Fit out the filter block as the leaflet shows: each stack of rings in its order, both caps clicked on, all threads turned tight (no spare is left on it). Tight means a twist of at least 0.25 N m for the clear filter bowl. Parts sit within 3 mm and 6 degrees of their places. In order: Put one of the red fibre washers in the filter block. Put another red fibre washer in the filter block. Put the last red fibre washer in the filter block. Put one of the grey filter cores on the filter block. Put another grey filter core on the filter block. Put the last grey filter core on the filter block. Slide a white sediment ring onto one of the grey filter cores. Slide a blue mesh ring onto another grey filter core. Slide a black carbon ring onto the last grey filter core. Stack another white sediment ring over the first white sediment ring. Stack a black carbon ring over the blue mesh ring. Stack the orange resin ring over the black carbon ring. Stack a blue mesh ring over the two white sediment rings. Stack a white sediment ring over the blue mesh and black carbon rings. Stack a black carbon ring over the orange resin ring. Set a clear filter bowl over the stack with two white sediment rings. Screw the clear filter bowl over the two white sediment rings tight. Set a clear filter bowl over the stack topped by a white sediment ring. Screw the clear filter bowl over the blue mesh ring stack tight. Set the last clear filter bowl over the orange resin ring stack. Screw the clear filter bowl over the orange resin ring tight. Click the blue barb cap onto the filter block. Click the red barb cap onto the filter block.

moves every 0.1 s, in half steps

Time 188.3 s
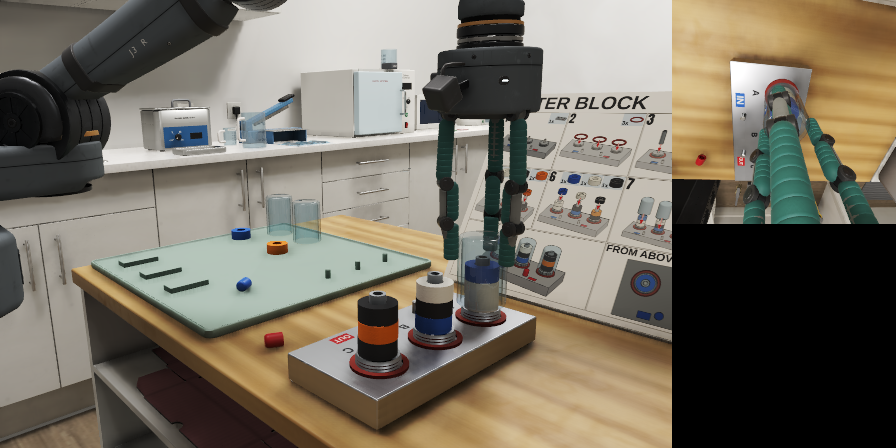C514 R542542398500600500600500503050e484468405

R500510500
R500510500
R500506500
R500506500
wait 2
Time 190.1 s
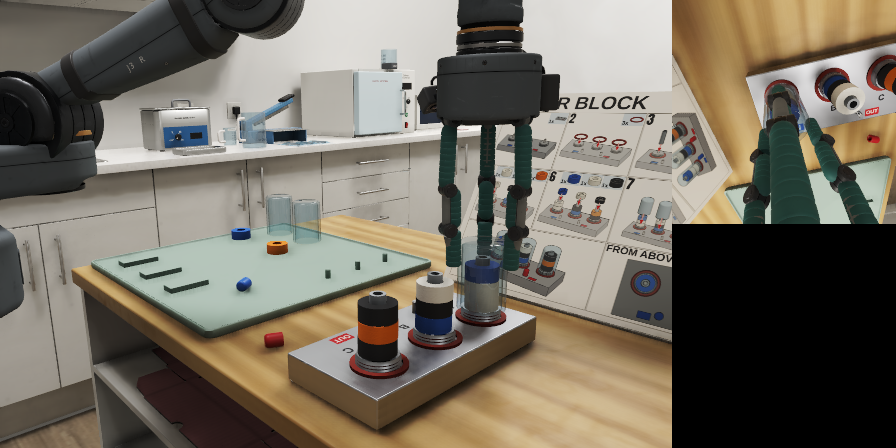C514 R542543398500600499454499411050e484476407

R498502500502600500500
R498504500502600498500
R498502500502600498500
R498502500502600498500
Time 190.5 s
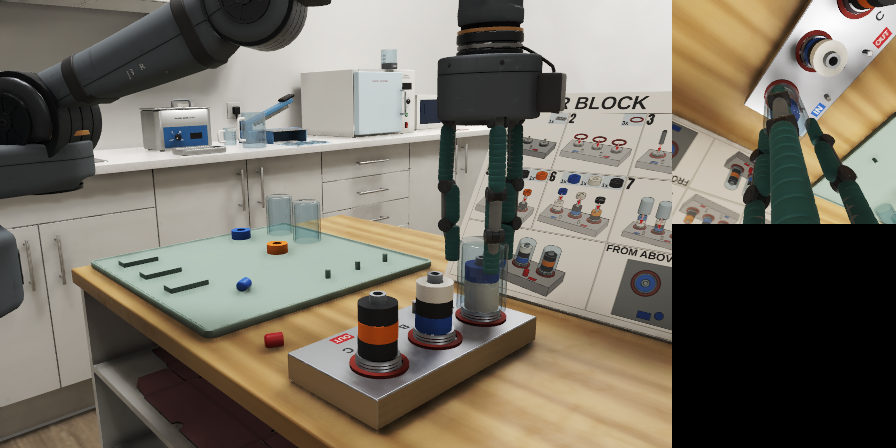C514 R542543398500600499410499457050e484478407

R498502500502602500500
R498504500502600500500
R498504500502600498500
R498502500502600500500
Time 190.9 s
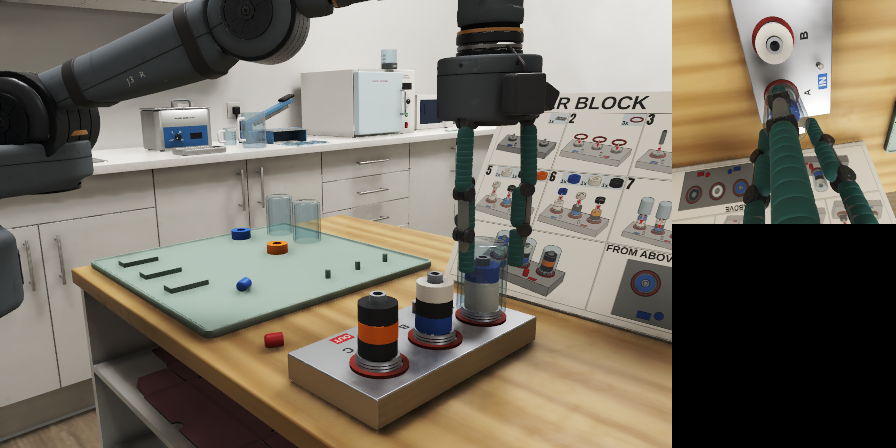C514 R542544398500600500405500531050e485482407

R498502500500600500500
R498502500500600500500
R498502500502600500500
R498504500502600500500
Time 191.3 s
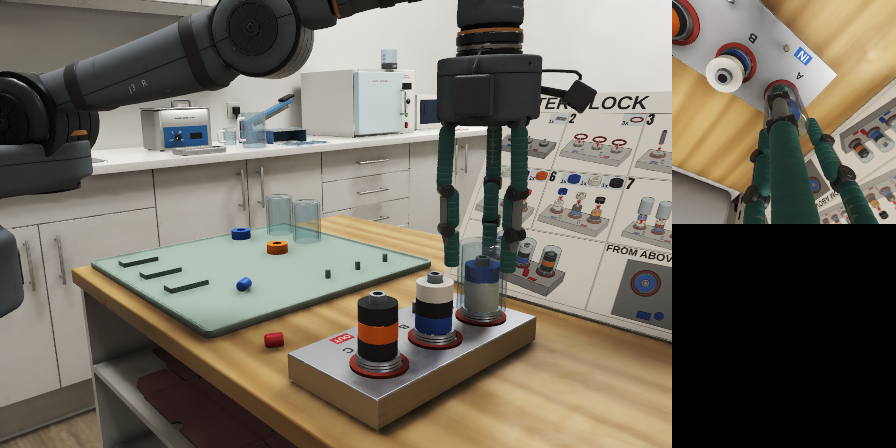C514 R542544398500600500451500587050e486486407

R498504500502600500500
R498502500502600500500
R498502500502600500500
R498502500502586500500
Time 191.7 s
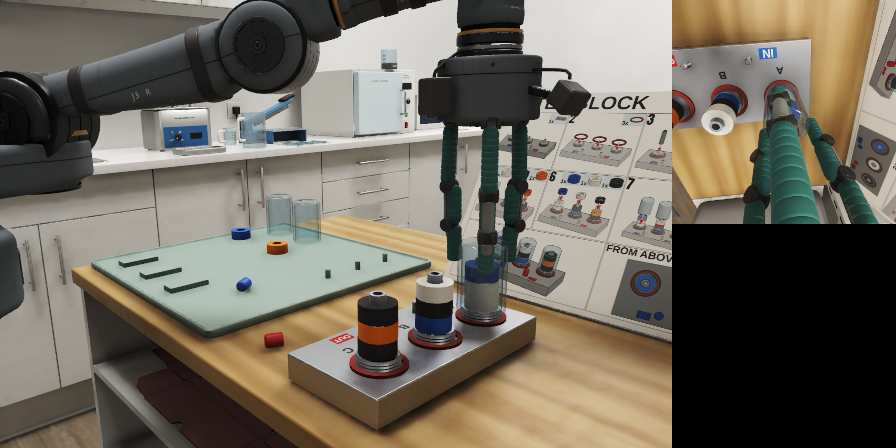C514 R542544398500600499523501597050e487490407

R498502500502550500500
hold
hold
R500500500500500500500
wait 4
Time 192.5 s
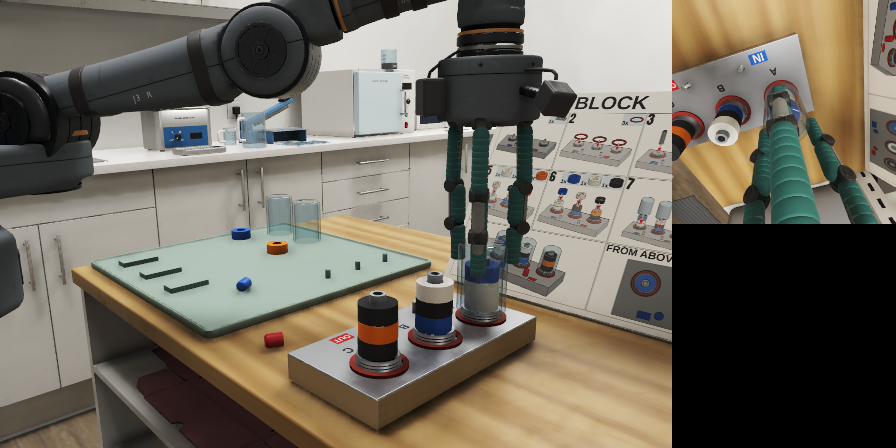C514 R542544398500600500536501593050e488491407

R498500500500496500512
R498502500502486500500e494490499
R498502500502450500500e482466502
R500500500500412500500
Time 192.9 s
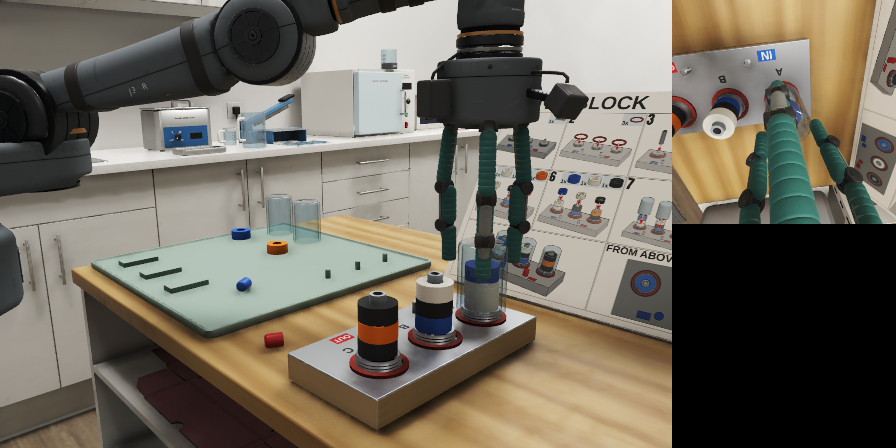C514 R542544398499600501510500599063e486488407

R500498500498396498500
R500500500498392498500
R500498502500392500500
R500498500500392500500
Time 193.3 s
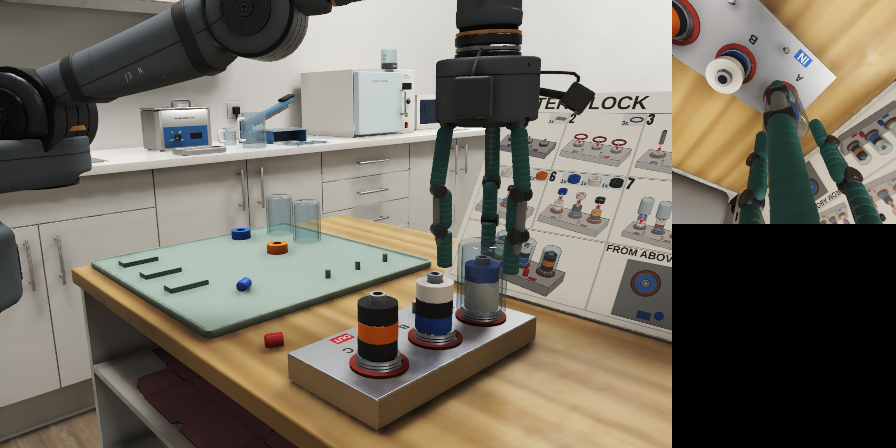C514 R541544398499600500434499575063e485481407

R502500498500392500500
R502500500500392500500
R500500502500392500500e498484498
R500500500500392500500
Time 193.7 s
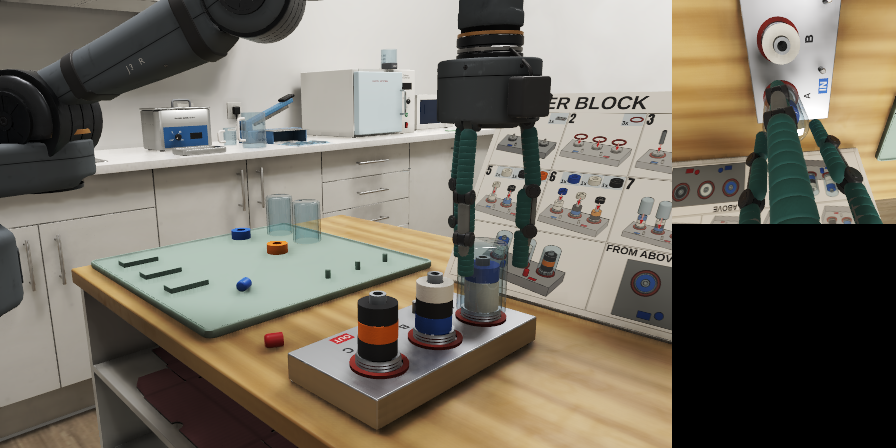C514 R542544398499600500400499502063e484476407

R500498500500392498500
R500498498500392498500
R500500500500392500500
R502500500498392500500
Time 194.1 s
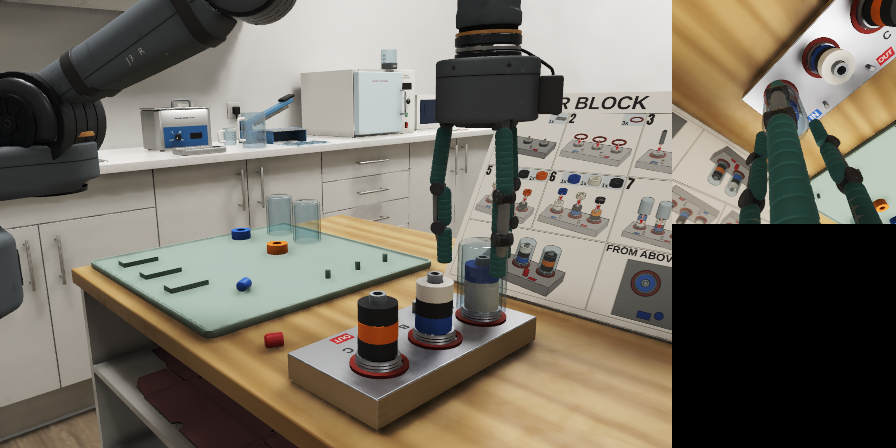C514 R542544398500600500431500428063e483472406

R502500500498392500500e500488500
R498500500500392500500
R500498500500392500500
R500500500500392500500
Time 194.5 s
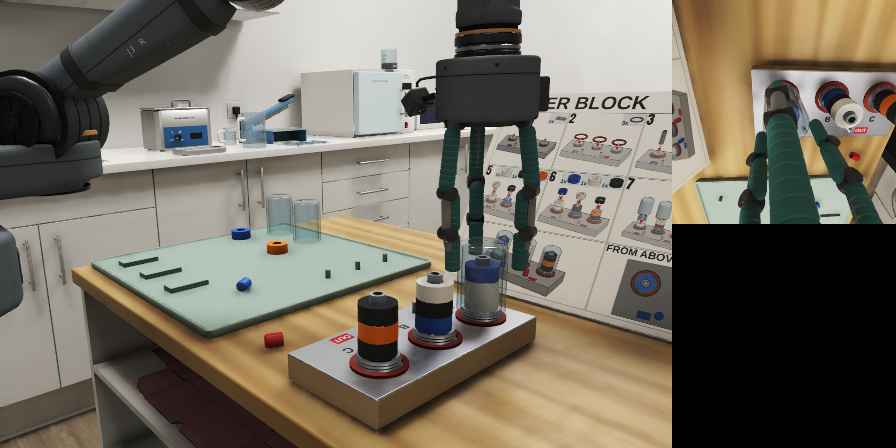C514 R542544398500600500506500400063e483468406

R500502500498392500500
R500500500498392500500
R500498500500390502500e503494494
R500500498500392502500
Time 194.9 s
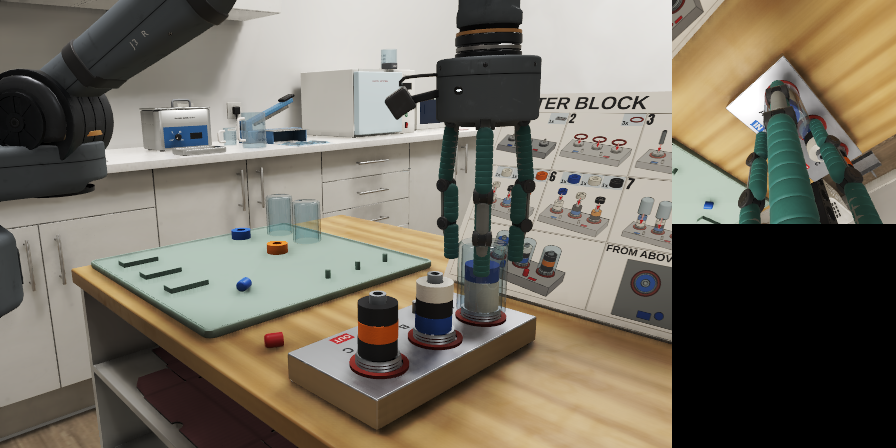C514 R542544398500600500578500437063e483465405

R500502500500392500500
R500500502500392500500
R500498500498392500500
R500500500498400500482
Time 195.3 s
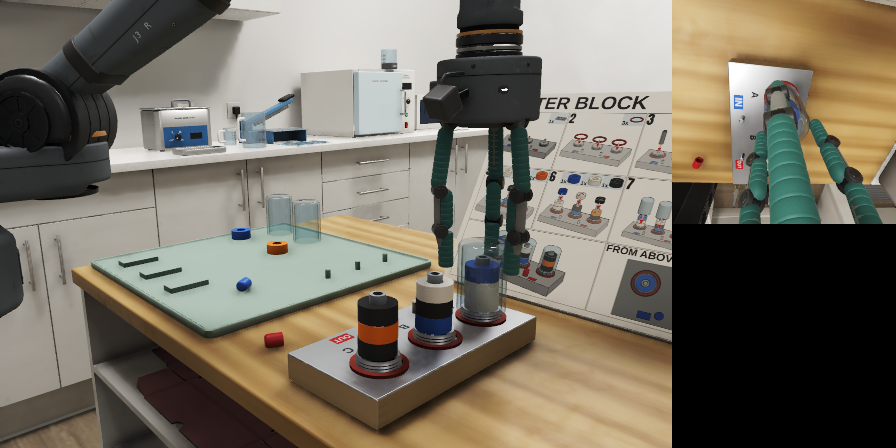C514 R542544398500600500599500514063e484462403

R500500500500440500500
R500500500500490500500
R500500500500546500500
R500500500502588500500
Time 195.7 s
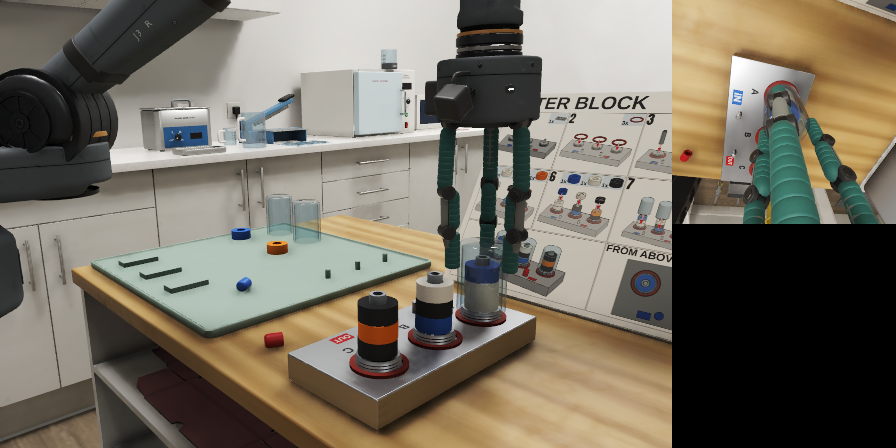C514 R542544398500600500600500507051e484461403

R500500500502604500500e501516506
R500500500502606500493
R500500500502608500504
R500500500502608500500
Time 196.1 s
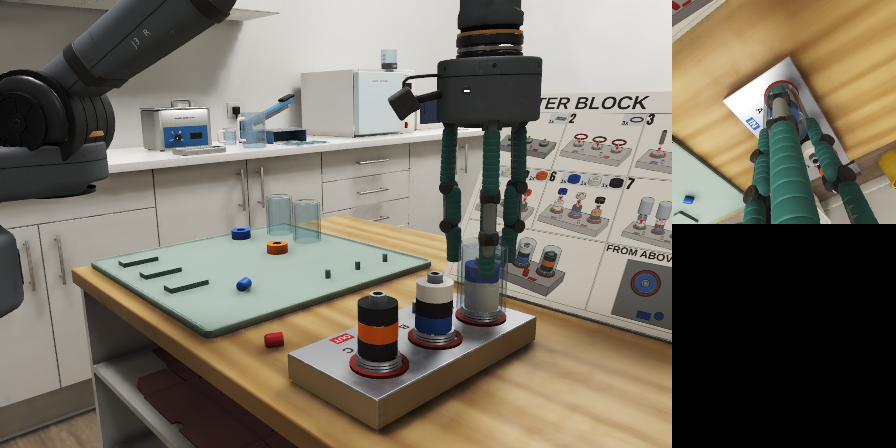C514 R542544398500600500573500432050e484464404

R500500500502608500500
R500500500502606498500e497518506
R500500500502606498500
R500500500502608498500
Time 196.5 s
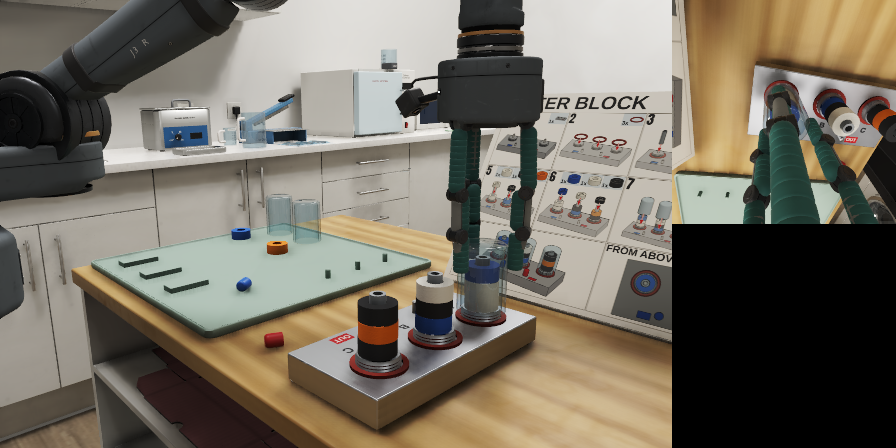C514 R542544398499600499501499400050e484468405

R500500500502606498500
R500500500502606498500
R500500500500608498500
R500500500500608498500e497522506
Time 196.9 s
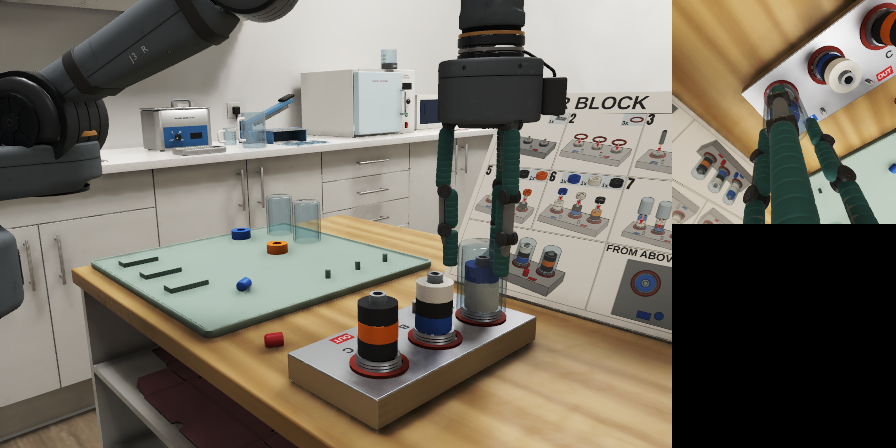C514 R542544398499600500428499431050e484471406

R500500500500606498500
R500500500500606498500
R498500500500606498500
R498500500500606498500
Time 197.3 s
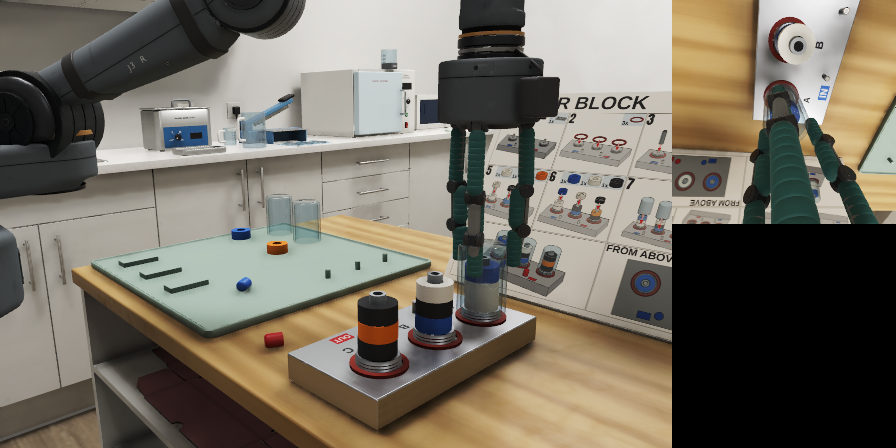C514 R542544398499600500400499505050e484475407

R498500500500608498500
R498500500500608498500e500528504
R498500500500606498500
R498500500500606498500
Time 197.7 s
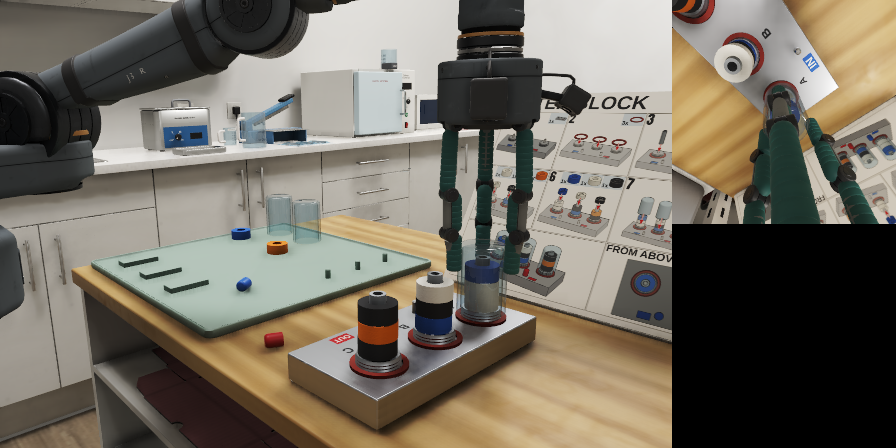C514 R542544398500600500435500576050e485480407

R498502500500608500500
R498502500500608500500
R498502500500606500500
R498502500502606500500
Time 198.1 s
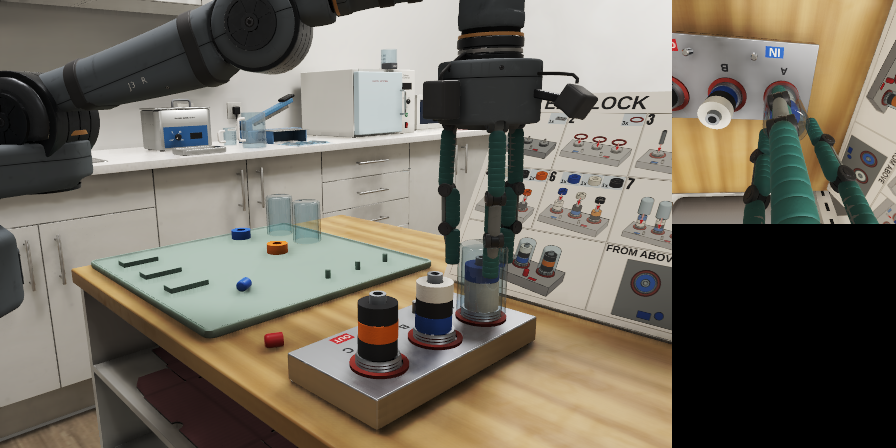C514 R542544398499600500510500599050e486484407

R498502500502608498500
R498502500502600498500
R498500500500562500500
hold
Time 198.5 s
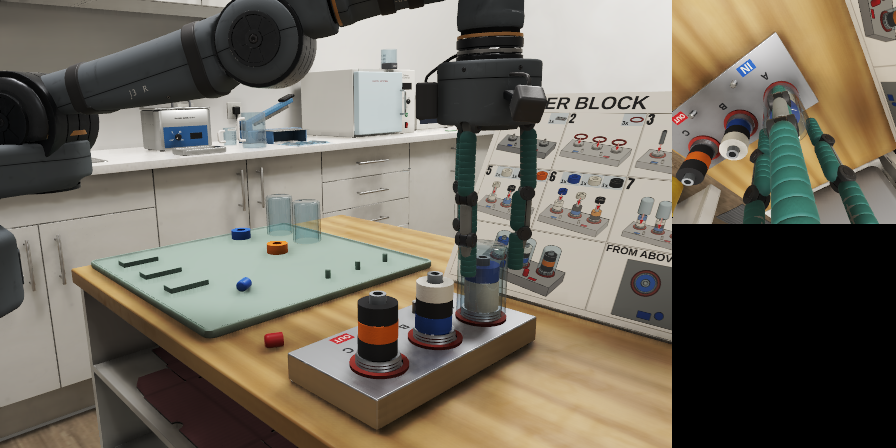C514 R542545398500600500564500577050e486488407

R498500500500502500500
hold
R498500500500498500512
R498500500500496500500
R498500500500486500500
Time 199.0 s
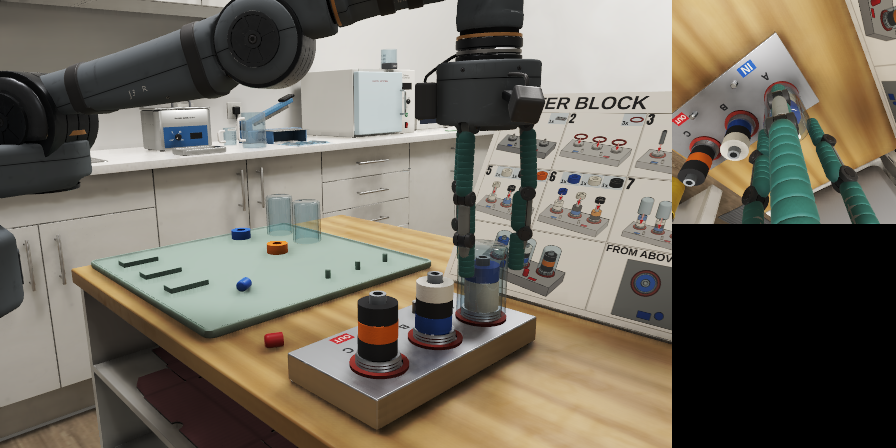C514 R542545398500600500563500578057e486488407

R500500500500448500500
R500500500500412500500
R500500500500396500500
R500500500498392500500
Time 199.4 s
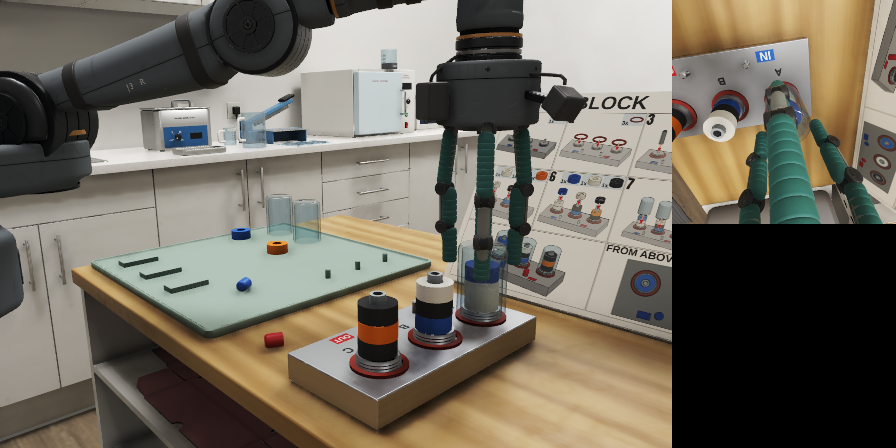C514 R542545398500600500512500599063e485484407

R502500500498392498500
R502498500500392498500
R500498500500392500500
R500500500500392500500
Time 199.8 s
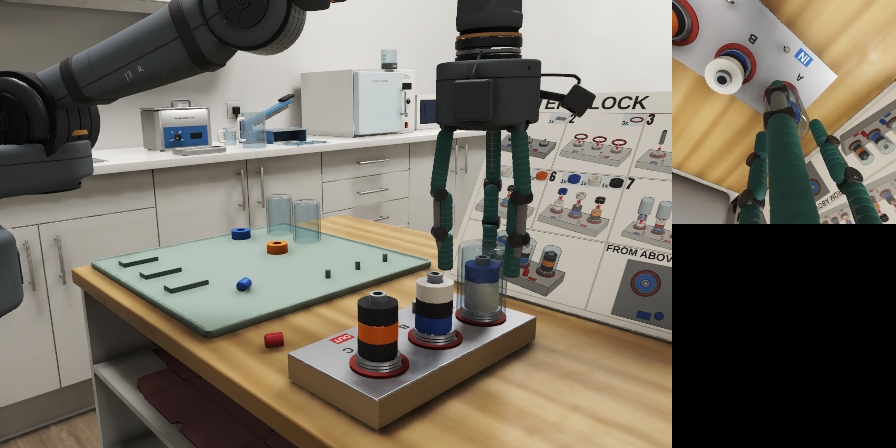C514 R542545398500600500435500576063e484479407

R500500500500392500500
R500498500498394500500
R500500500498394500500e500484500
R500500500500392500500
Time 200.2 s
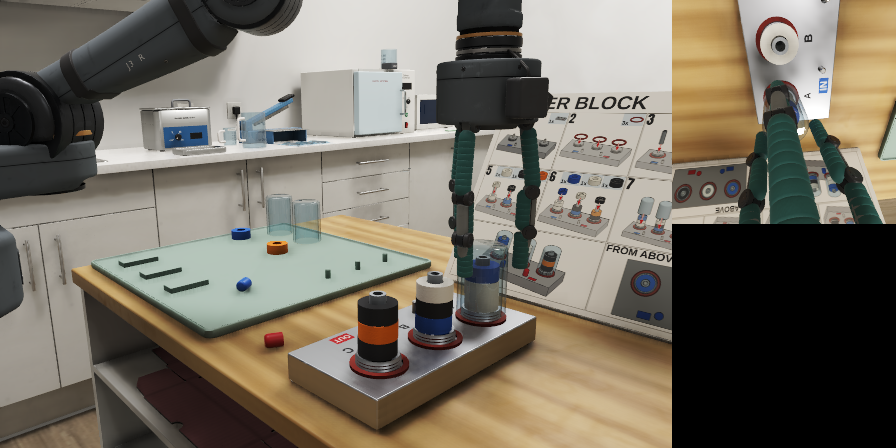C514 R542545398500600499400500494063e484473407

R500500500500392500500
R502498500500392500500
R500500500500392500500
R500500500500392500500e498488498
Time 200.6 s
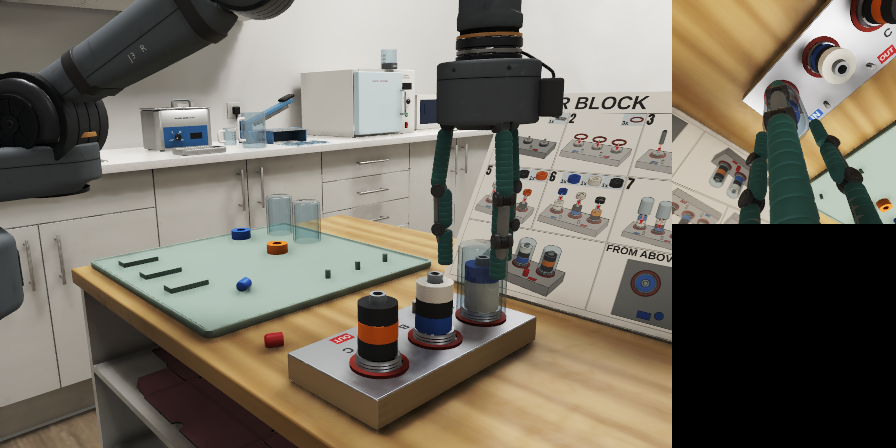C514 R542545398500600500429500429063e483470406

R500500500500394500500
R500500500500394500500
R500500500500392500500
R500500500498392500500
